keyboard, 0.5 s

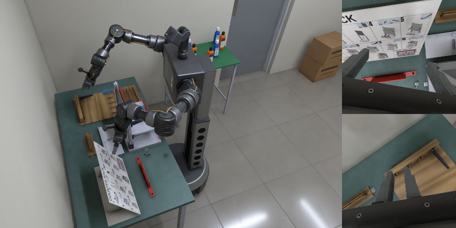R -590 1297 1498, -58 82 1, 1 -1 100, 20. L -286 1271 986, -30 95 -7, -3 7 100, 110. Base. Camera 2428, 2 72 70, 100 -3 0

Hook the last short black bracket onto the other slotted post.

R> s1 B 0 0 -7.8
